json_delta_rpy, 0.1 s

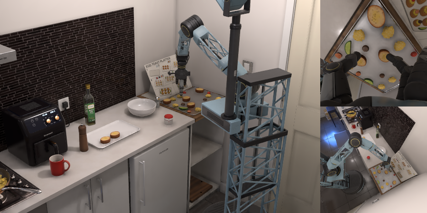R 770 12 110, 0 0 -100, 87 -50 0, 73, tips 0 -49 176, 30 125 157, 0 47 178, -30 118 163. Camera -1778 1578 1354, 80 -43 -42, -48 -88 0

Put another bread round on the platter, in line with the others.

{"arm": {"position": {"x": 5.7, "y": -14.2, "z": -8.2}, "rotation": {"roll": 0.0, "pitch": 0.1, "yaw": -0.5}, "ring": {"ring_x": 0.0, "ring_y": 1.4, "ring_z": -0.9}}}
